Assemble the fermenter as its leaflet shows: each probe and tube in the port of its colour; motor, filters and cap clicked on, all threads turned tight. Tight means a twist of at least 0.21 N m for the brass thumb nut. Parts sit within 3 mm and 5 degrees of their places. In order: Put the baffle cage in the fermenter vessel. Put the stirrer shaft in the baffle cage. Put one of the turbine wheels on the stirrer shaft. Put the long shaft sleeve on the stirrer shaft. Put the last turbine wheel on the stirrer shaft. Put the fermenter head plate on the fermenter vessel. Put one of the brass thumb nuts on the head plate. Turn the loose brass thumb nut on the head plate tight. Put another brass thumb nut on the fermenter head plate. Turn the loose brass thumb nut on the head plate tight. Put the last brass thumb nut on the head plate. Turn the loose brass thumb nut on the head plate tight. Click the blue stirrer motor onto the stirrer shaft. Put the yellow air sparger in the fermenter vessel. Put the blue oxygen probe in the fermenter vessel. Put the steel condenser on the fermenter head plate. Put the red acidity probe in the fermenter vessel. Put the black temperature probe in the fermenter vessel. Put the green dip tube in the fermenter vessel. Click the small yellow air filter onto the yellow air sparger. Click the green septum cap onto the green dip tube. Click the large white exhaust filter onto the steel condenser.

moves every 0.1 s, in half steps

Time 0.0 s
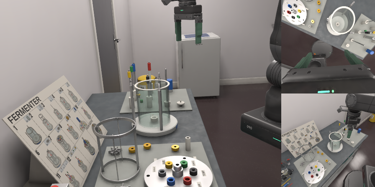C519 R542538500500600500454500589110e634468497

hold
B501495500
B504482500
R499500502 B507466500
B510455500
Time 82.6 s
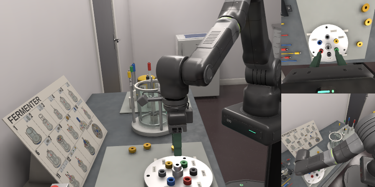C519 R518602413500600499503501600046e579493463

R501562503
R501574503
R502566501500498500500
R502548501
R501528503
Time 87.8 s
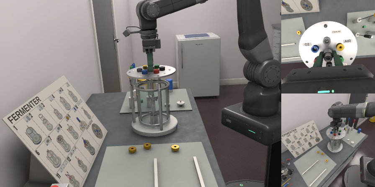C519 R505565509500600500506500600032e592473510

R503496499
R503502499
R503506497
R503508497
R503508499
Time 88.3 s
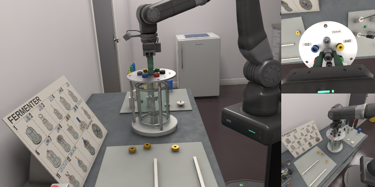C519 R505569508500600500506500600032e591473510

R503506499
R504504500
R504504500
R502510501
R502514501
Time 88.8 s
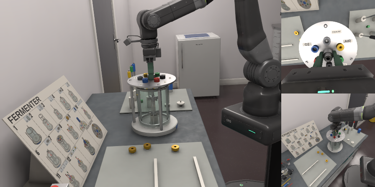C519 R505573508500600500506500600032e589474509

R504514500
R504508500
R503500499
hold
hold
R503500499499500502512
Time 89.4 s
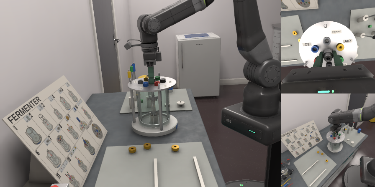C519 R505577508500600500506500600032e587474509

hold
hold
hold
hold
hold
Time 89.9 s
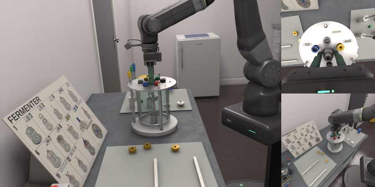C519 R505577508499600500506500600044e587474509

R504500501
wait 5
R503498499
R503498497
hold
hold
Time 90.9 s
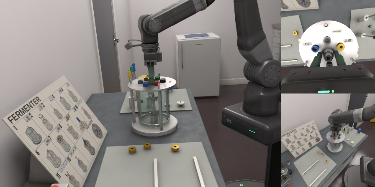C519 R506578508499600500506500600044e587474509

hold
R502480501
R502460501
R501436498
R498424493500498500504
R490440475500492500500
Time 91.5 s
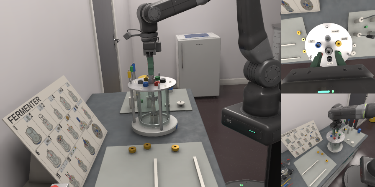C519 R505568508499600500506500600044e592473510

R480468453500484500500
R468498428501476498500
R461518412501470498500
R459532407500470500500
R460540409499470502500
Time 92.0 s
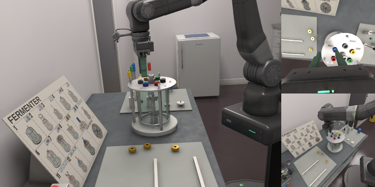C519 R496565488500600500484500599048e583477502

R464554415499472502500
R468566423498474499500
R475576432498478499500
R480584441499482502500
R484590449499486502500
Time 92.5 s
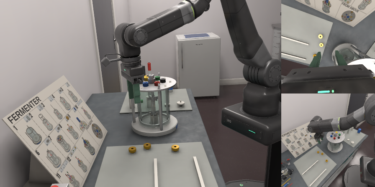C519 R488584468500600500462500592048e569486490

R486594454500486500500
R488588459500488500500
R490578464497490501500
R491564473497492501500
R493550478499494502500
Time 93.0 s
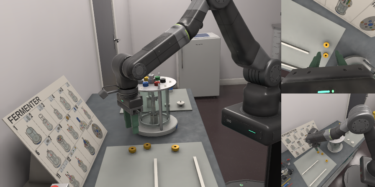C519 R484605458501600500453500588048e558497480

R497532486
R499518491500498500500
R501508498
hold
hold
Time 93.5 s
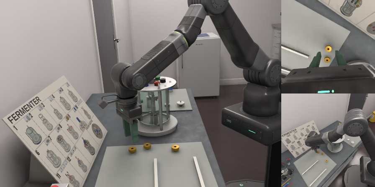C519 R483612455500600500451500587048e556501478

hold
hold
R502510501
R502524501
R502538501
R500546500
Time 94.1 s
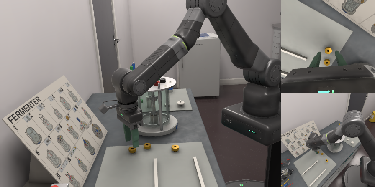C519 R483619455501600500451500587048e554503477

R500542500
R502530501
R502518501
R502510501
hold
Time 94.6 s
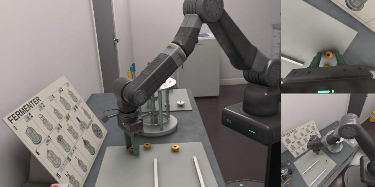C519 R483625455500600500451500587048e551507475

hold
R501498503499500502475
hold
R502498501
hold
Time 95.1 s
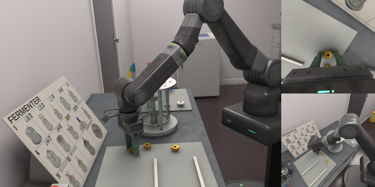C519 R483625455500600500451500587033e551506476

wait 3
R502498501500500500495
hold
hold
R500484500
R501464503500498500500
R506436507500494500500
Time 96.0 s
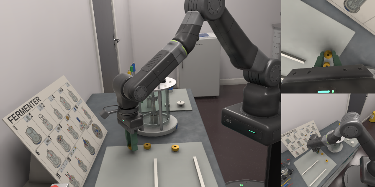C519 R483622455500600500450500587027e552505476

R513416511500490500500
R524410522500480500500
R533414532500470500500
R536414535500466500500
R537416536501464498500
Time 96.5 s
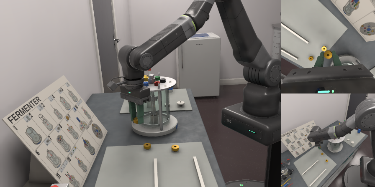C519 R490597462499600499431500572027e565491485

R537422536501464498500
R537428538500464500500
R539432539502466501500
R538432540502466501500
R541436544500464500500
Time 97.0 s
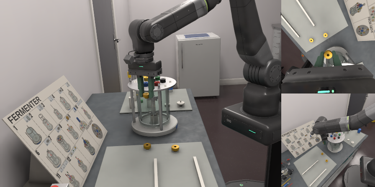C519 R500578473499600500411500545027e579480494

R543442549501464498500
R542450553501468498500
R538460551500474500500
R535474543500478500500
R529488535502482501500
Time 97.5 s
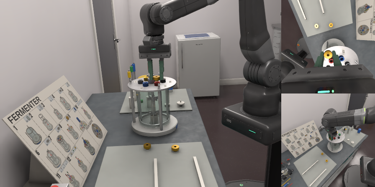C519 R510568485500600500402500520027e593473503

R515502521502490501500
R507508509500496500500
R503508503
R502502501
hold
hold
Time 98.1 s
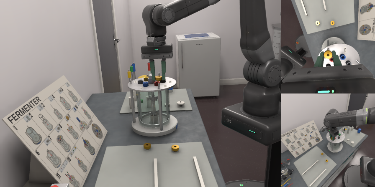C519 R512569487500600500402500517027e595473505

R502504501
R502510501
R500514500
R500514500
R502514501
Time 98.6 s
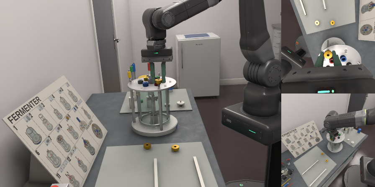C519 R511572487500600500402500517027e593473504

R502514501
R502514501
R502514501
R502508501
R502502501
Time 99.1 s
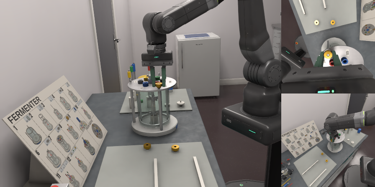C519 R512576487500600500402500517027e592473503

hold
hold
R502500501500526500500
R502500501500556500500
R502500501500584500500
R502500501500604500500
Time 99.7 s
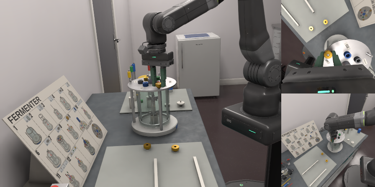C519 R512576487500600500420500560027e592473503

R502500501500614500500
R502500501500614500500
R502500501500614500500
R502500501500616500500
R502500501500616500500
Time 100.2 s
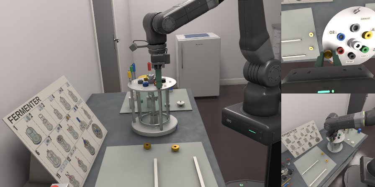C519 R512576487500600500515500599027e592473503

R502500501500614500500
R502500501500614500500
R502500501500616500500
R502500501500616500500
R502500501500614500500
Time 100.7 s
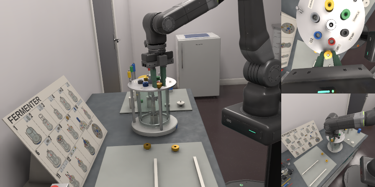C519 R512576487500600500590500544027e592474503

R502500501500614500500
R502500501500616500500
R502500501500616500500
R502500501500612500500
R502500501500594500500
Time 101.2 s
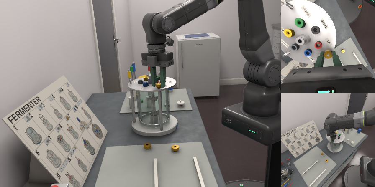C519 R511576487500600500577500436027e591474503

R502500501500570500500
R504500501500538500500
hold
R504500501500502500500
hold
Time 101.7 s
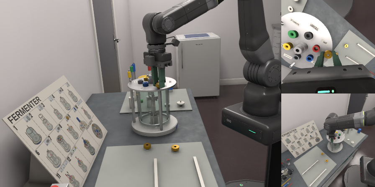C519 R511576487500600500559500419027e592474503

hold
R504500501500500500510
R504500501500500500506
hold
R502498501500498500500
R500498500500494500500
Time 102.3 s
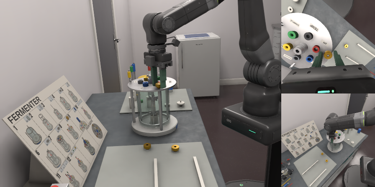C519 R512576487500600500559500419033e592474503

R500500500500474500500
R502500501500448500500
R504498501500422500500
R502498501500402500500
R502498501499392502500
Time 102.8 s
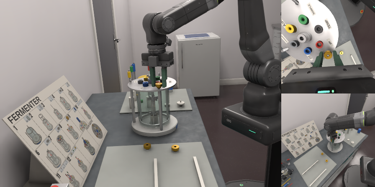C519 R512576487500600500593500463033e592474503

R502498501500390500500
R502498501500390500500
R500500500500388500500
R502500501500390500500
R502500501500390500500
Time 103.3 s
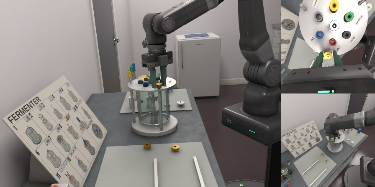C519 R512576487500600500585500552033e592474503

R502498501500390500500
R502498501500390500500
R502498501500390500500
R503500499500390500500
R503500499500390500500
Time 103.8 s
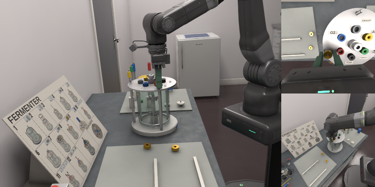C519 R512576487500600500490500599033e592474503

R502498501500390500500
R502498501500390500500
R502498501500390500500
R502500501500390500500
R502500501500390500500
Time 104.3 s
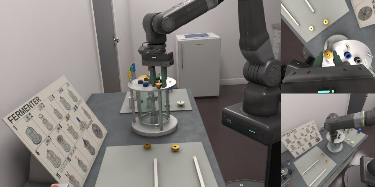C519 R512576487500600500410500543033e592474503

R502498501500388500500
R502498501499388502500
R502498501499390502500
R502500501500390500500
R500500500500390500500
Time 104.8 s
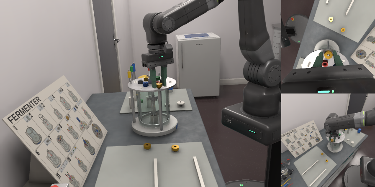C519 R512576487500600500417500444033e592474503

R500500500500390500500
R502498501499390502500
R504498501499394502500
R502498501500410500500
R502498501500432500490
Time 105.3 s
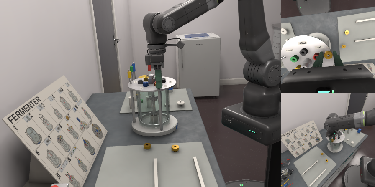C519 R512576487500600500499500400033e592474503

R502500501500464500500
R502498501500488500500
hold
R502498501500504500500
R502498501500526500500
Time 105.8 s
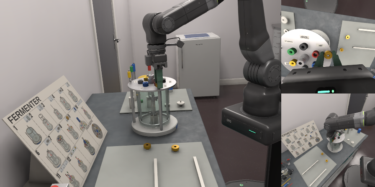C519 R512576487500600500515500401027e592474503

R502498501500552500495
R502498501500580500500
R502498501500600500500
R502498501500608500500
R502498501500610500500
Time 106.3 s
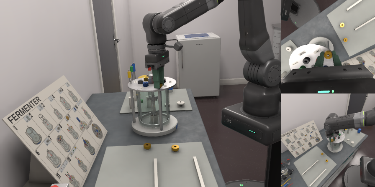C519 R512576487500600500452500412027e592474503

R502498501500610500500
R501498503500610500500
R501498503500610500500
R501498503500610500500
R502498501500610500500
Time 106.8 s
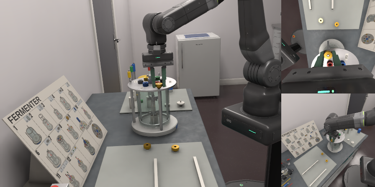C519 R512576487500600500400500506027e592474503

R504498501500610500500
R504498501500612500500
R504498501501612498500
R504498501500610500500
R504498501500610500500
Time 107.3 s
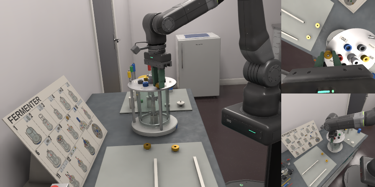C519 R511576487500600500454500589027e592474503

R504498501500610500500
R504498501500610500500
R504498501498610499500
R504498501498610499500
R504498501500610500500
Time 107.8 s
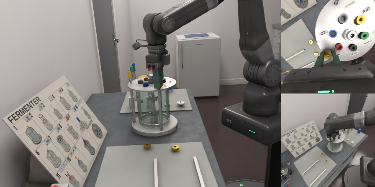C519 R511576487500600500552500585027e592474503

R504498501500610500500
R504498500498612499500
R503498499498612499500
R503498499500610500500
R503498499500610500500
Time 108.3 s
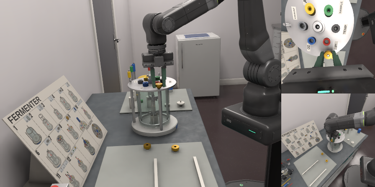C519 R512576487500600500600500509027e592474503

R502498501500610500500
R502498501500606500500
R502498501500590500500
R502498501500568500500
R502498501500538500500
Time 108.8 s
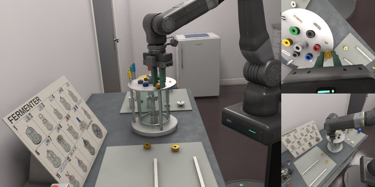C519 R512576487500600500564500423027e592474503

hold
hold
hold
R502498501500500500510
R502498501498500499506
hold
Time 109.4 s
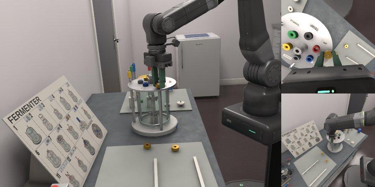C519 R512576487500600500559500420036e591474503

R502498501500500500500
hold
hold
R502500501500486500500
R502500501500462500500
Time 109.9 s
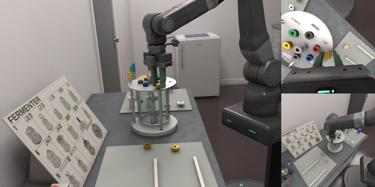C519 R512576487500600500566500424033e591474503

R502498501500434500500
R502498501500410500500
R503498499500396500500
R503500499500390500500
R502500501500390500500
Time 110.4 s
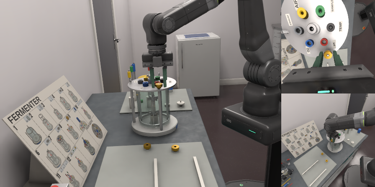C519 R512576487500600500600500503033e592474503

R502498501500390500500
R502498501500390500500
R502498501498390499500
R502500501498390499500
R500500500500390500500
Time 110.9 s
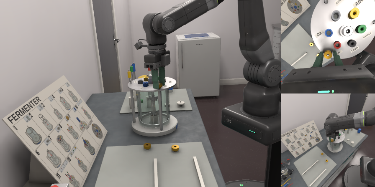C519 R512576487500600500549500587033e592474503

R502498501500390500500
R502498501500390500500
R502498501499390502500
R502500501499390502500
R502498501500390500500
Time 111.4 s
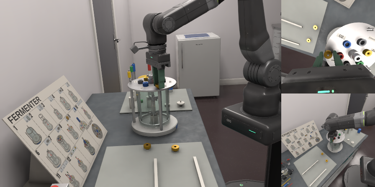C519 R512576487500600500451500587033e592474503

R502498501502390501500
R502500501500390500500
R502500501500390500500
R500498500500390500500
R502498501500388500500
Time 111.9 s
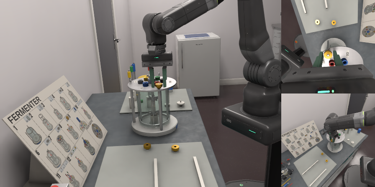C519 R512576487500600500401500513033e591474503

R502500501500388500500
R502500501499390502500
R503498499499390502500
R502498501500390500500
R502498501500390500500
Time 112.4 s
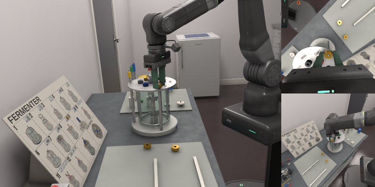C519 R512576487500600500446500416033e591474503

R502500501500390500500
R502498501500402500500
R502498501500420500500
R502498501499448502490
R502500501499476502500
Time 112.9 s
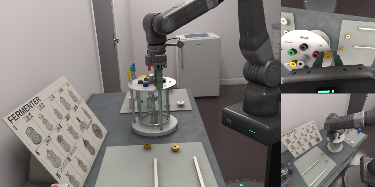C519 R512576487500600500515500401033e592474503

hold
hold
hold
R502498501
R502498501500514500500
